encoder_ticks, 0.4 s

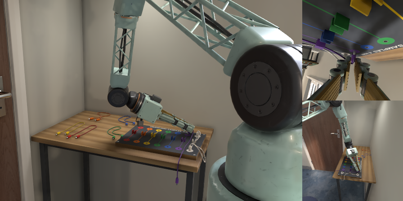R joints 42 62 104 -67 68 166, 328 -653 855, -77 -46 -45, 51 -86 0, 10. Torso joints 162. Base. Camera 85 531 1284, 32 -91 -25, -94 -34 3
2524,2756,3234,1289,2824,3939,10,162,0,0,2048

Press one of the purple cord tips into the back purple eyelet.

2518,2755,3232,1297,2821,3935,9,162,0,0,2048
